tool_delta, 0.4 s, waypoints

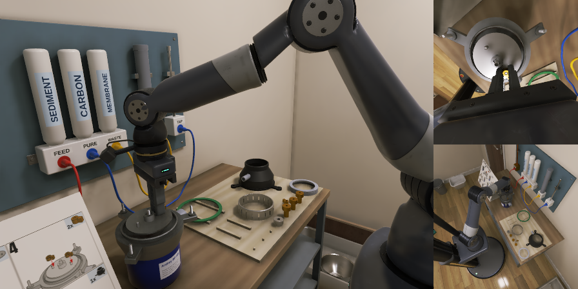R -142 301 525, -1 100 1, -61 -1 79, 13. Base. Camera 457, -1 29 96, 100 4 0

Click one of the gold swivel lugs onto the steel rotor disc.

R500497496501500499487
